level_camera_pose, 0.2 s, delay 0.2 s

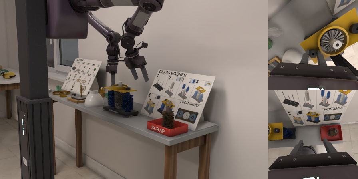R 37 225 1545, 33 90 28, 64 0 -77, 71. L -128 311 1871, 0 100 0, 2 0 -100, 27. Base. Camera 1221, 0 18 98, 100 -1 0
R509556636533590528564500423071 L468578718500600500502500400027 B500500500

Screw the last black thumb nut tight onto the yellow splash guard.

L468578718500600500426500432019
